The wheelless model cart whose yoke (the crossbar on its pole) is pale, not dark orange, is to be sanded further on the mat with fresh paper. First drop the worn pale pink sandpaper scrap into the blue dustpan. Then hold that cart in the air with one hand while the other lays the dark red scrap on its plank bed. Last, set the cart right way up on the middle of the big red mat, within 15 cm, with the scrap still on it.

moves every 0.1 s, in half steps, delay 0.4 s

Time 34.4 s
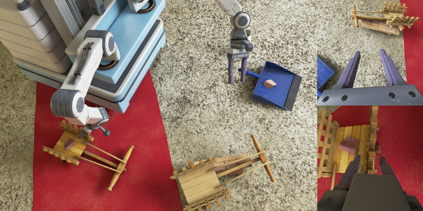C560 R369809392439579505541526587048e404689365 L558746415497579439407475472048e511655490

R524424511
R526402510
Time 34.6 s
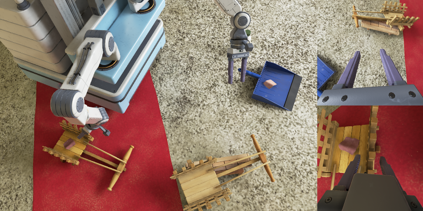C560 R369809392439579505541526587048e404689365 L558746415497579439407475472048e511655490

R524394511
R516408507
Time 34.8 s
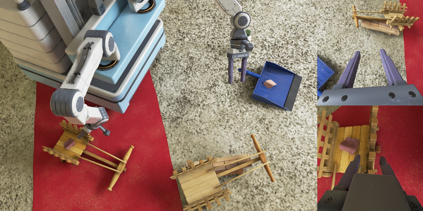C560 R370807392439579505541526587048e405686365 L558746415497579439407475472048e511655490

R509430505
R504458502503500500500
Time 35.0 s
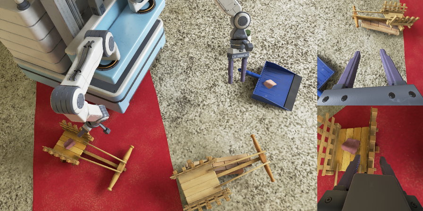C560 R372801393439579505541526587048e408679367 L558746415497579439407475472048e511655490

hold
hold
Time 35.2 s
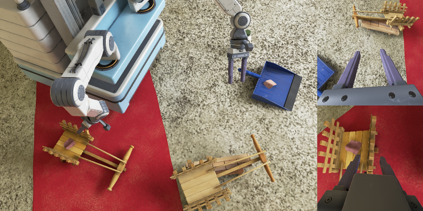C560 R374792394439579505541526587048e411670370 L558746415497579439407475472048e511655490

R498498501500500500500
hold
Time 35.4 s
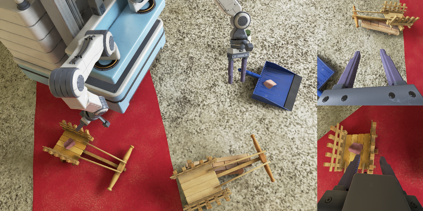C560 R374787394439579505541526587048e412665373 L558746415497579439407475472048e511655490

hold
R500500500
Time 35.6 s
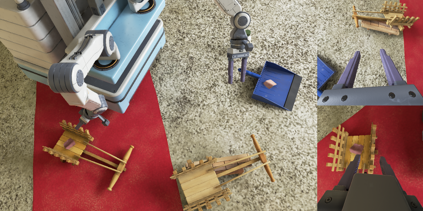C560 R374785394439579506541525588048e412663373 L558746415497579439407475472048e511655490

hold
hold
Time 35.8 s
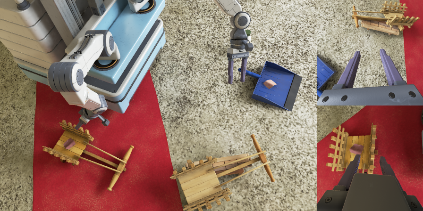C560 R374785394439579506541525588048e412663373 L558746415497579439407475472048e511655490

hold
hold
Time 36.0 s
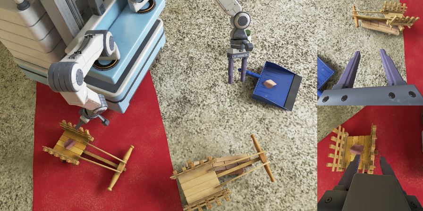C560 R374785394439579505541525587048e412663373 L558746415497579439407475472048e511655490

hold
hold
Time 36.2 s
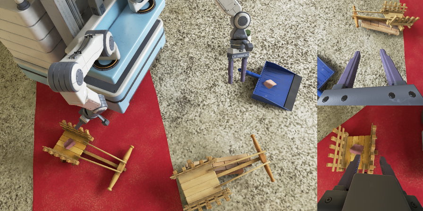C560 R374785394439579505541526587048e412663373 L558746415497579439407475472048e511655490

hold
hold
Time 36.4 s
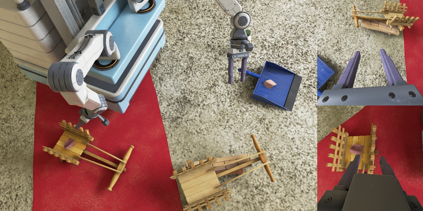C560 R374785394439579505541526587048e412663373 L558746415497579439407475472048e511655490

hold
hold
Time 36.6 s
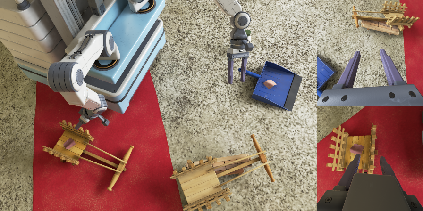C560 R374785394439579505541526587048e412664373 L558746415497579439407475472048e511655490

done
